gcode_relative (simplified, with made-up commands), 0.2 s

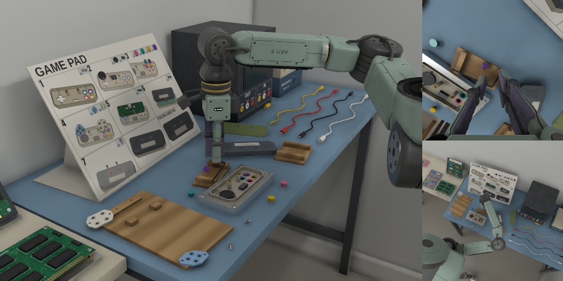R 670 -59 46, 0 0 -100, 67 -74 0, 23. Base. Camera 152 703 487, 52 -75 -41, -82 -57 0

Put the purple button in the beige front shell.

G91 G1 X-0.2 Y6.3 Z0.5 A0.0 B0.0 C14.6 S23.0
